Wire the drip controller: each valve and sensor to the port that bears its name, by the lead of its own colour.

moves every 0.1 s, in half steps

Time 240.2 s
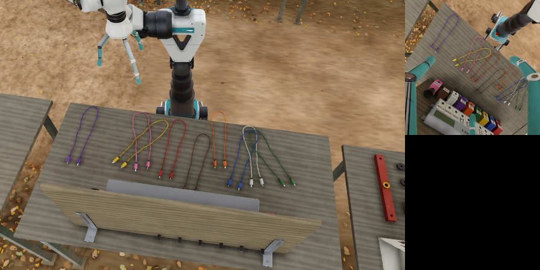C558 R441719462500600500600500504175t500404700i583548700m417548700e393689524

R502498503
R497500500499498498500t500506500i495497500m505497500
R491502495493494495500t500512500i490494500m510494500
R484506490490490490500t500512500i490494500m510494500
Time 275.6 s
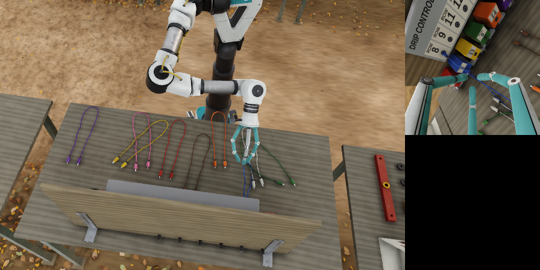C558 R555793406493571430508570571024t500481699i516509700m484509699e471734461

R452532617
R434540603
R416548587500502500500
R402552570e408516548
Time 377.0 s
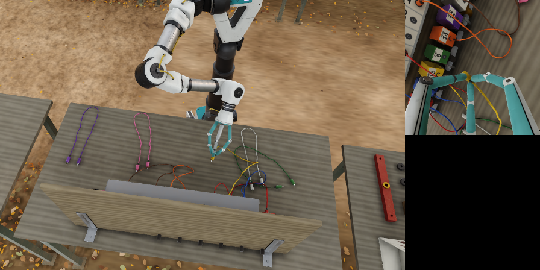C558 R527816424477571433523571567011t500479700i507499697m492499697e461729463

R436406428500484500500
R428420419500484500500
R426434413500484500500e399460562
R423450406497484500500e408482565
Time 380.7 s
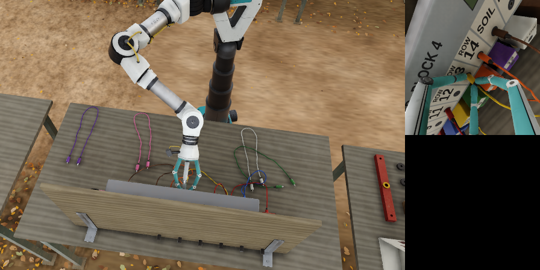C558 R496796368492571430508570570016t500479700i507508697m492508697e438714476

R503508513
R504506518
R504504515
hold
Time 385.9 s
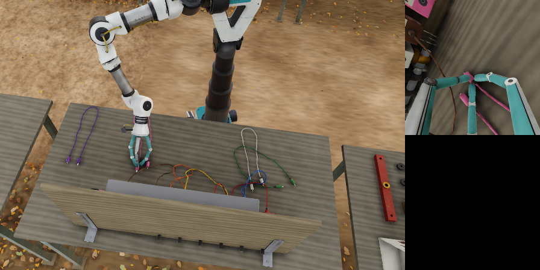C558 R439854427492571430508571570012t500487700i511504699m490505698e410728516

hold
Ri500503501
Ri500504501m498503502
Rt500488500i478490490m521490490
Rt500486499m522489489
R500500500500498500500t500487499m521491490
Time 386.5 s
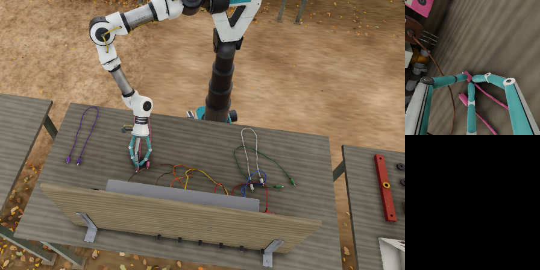C558 R439854427492571430508570571013t500477700i507499697m492499697e410728516

Rt500498500i482498493m519498493
Rt500505501i481500494m519500494
R502494503t500507501
hold
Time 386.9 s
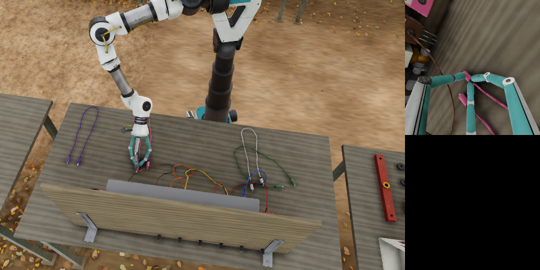C558 R439854427493571430507570571012t500478700i508500697m493500697e410728516

hold
hold
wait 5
R501476502
R498452501
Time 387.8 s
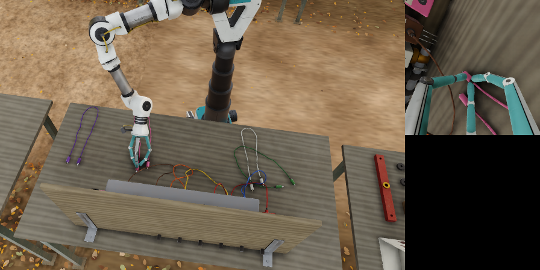C558 R439853427493571430507570571011t500479700i508500697m493500697e410728516

R492424499
R479408499
R452402494
R425404486498502501500
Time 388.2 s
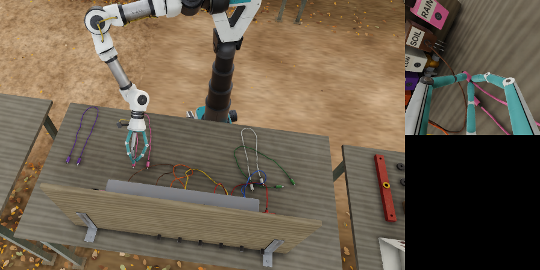C558 R435840427493571430507570571011t500479700i508500697m493500697e406720525

R404424466
R400446441
R412470411497502500500
R432486391
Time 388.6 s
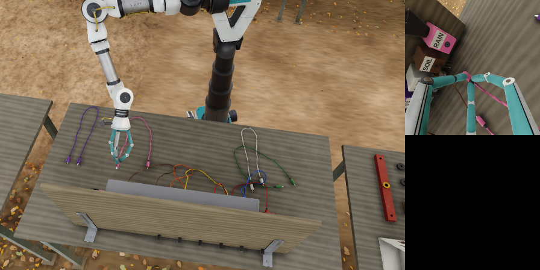C558 R419830418492571430508571570011t500479700i508500697m493500697e404716531

R455496388
R474498396
R487500419
R494498438
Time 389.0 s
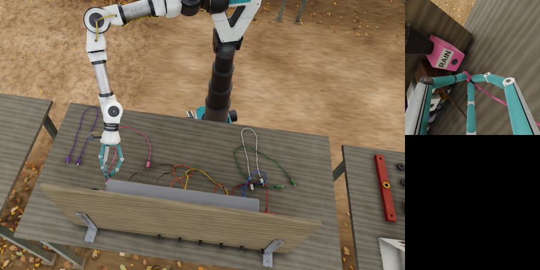C558 R412831400492570429508571570011t500479700i508500697m493500697e407721521

R498496466
R500494484
hold
hold
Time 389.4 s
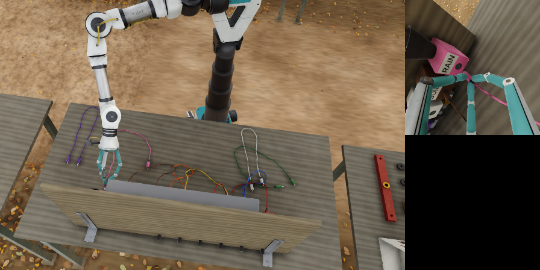C558 R411831396492570429508571570011t500479700i508500697m493500697e408723518

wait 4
R504492502
hold
hold
hold
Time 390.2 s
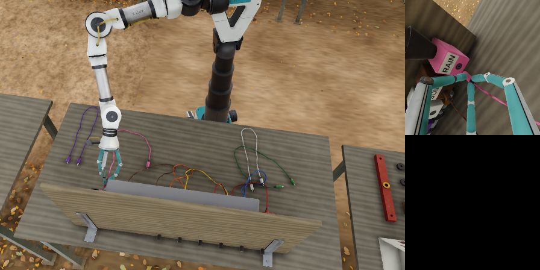C558 R412831396491570429508571570011t500479700i508500697m493500697e408723518

R499494493500502500500
R498496484
R499496476
R500496474
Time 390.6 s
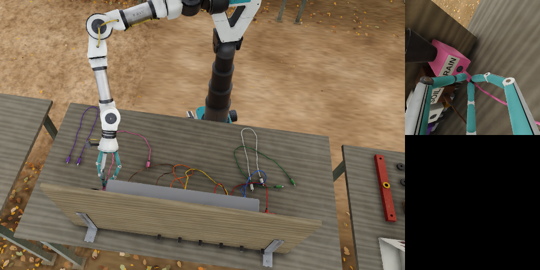C558 R411831393491570430509571570011t500479700i508500697m493500697e409723516

R500492477
R498492481
R499490483
R501488482
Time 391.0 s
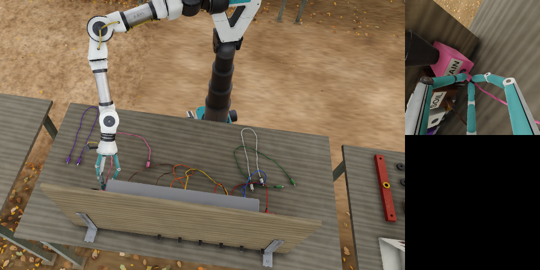C558 R410831390491570430509571570011t500480700i508501698m493501697e410724514

R501484479
R500484474
R500484472
R499484470
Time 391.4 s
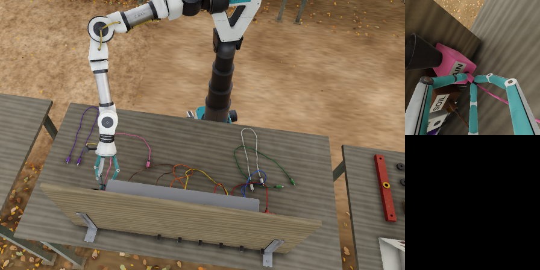C558 R410830388491571430509571570015t500480700i509507698m494508697e411724512

R500484467m518490493
R501484466498500501500m518489493
R502486468
hold
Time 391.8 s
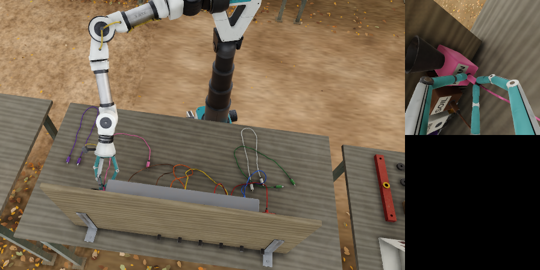C558 R409829387491571431509570571020t500480700i509512699m494513697e411724511

R505496481
R506502488
R508506497
R507504502
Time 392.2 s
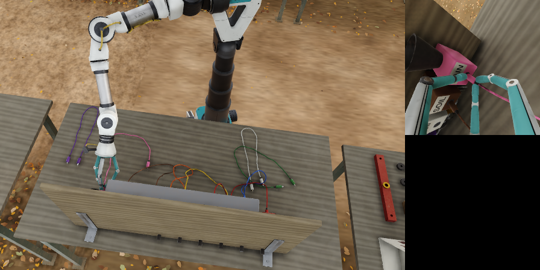C558 R409830387490571430509570571016t500480700i509508698m494509697e411724511

R508504507
R507504509
R508500507i480494493m518492493
R507498505i480496493m518495494
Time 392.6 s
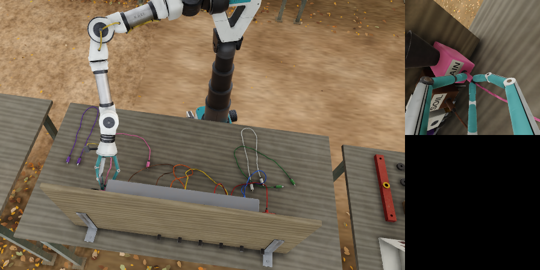C558 R410831389491571430509571570012t500480700i509502698m494503697e411725512

Ri480498493m518497494
hold
hold
hold
R500486487
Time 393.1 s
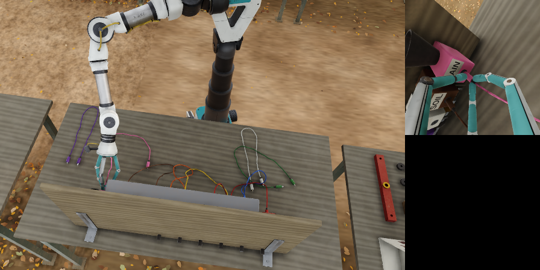C558 R410831389491570430509571570012t500480700i509502698m494503698e411725513

R499478476
R498474466
R497474461
R500480464i481490492m518489492
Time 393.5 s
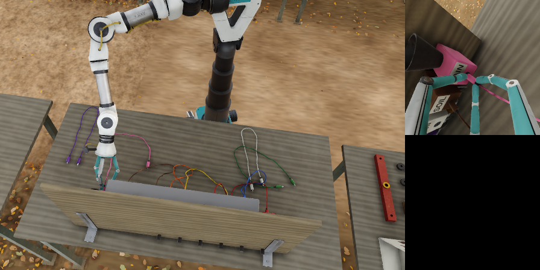C558 R409829387491571430509570571020t500480700i508511699m494513698e411724511

Ri480489493m518487493
hold
hold
Ri480486492
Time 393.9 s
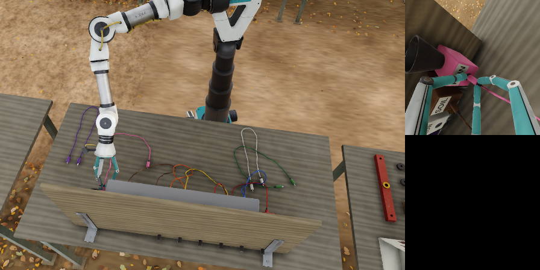C558 R409829386491572431509570571024t500480700i509514699m494516699e412724510

hold
R505488473
R507486474
R510486474
hold
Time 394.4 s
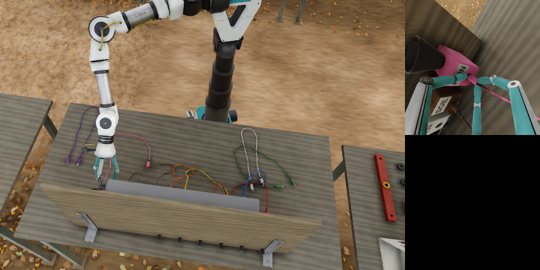C558 R409829386491572431509570571025t500480700i509515699m494517699e412724510

hold
hold
hold
hold
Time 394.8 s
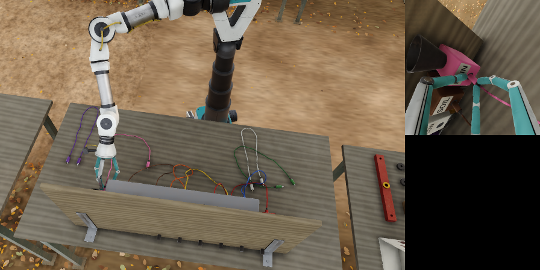C558 R410828385491572431509570571022t500480700i508514699m493515699e412724510

R503496488t500499500
R502502496t500498500
R501506504t500499500
R502506509i481490493m519489493
